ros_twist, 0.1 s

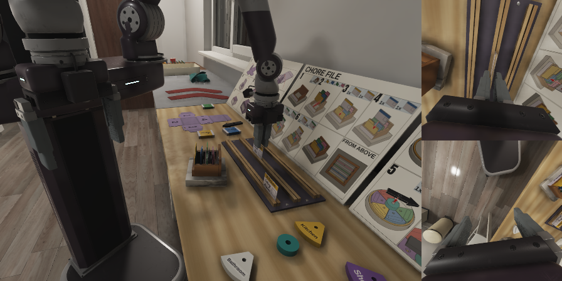R 322 -137 979, 0 0 -100, 0 100 0, 94. L 406 319 830, 0 0 -100, 59 80 0, 13. Base. Camera 665 -261 1140, -55 71 -44, 79 62 0

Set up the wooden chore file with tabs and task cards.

right_twist: {linear: {x: 0.000, y: 0.000, z: 0.000}, angular: {x: 0.00, y: 0.00, z: 0.00}}
right_gripper: {position: 0.094}
left_twist: {linear: {x: 0.002, y: 0.002, z: -0.023}, angular: {x: 0.00, y: 0.00, z: 0.00}}
left_gripper: {position: 0.013}
cmd_vel: {linear: {x: 0.000, y: 0.000}, angular: {z: 0.00}}
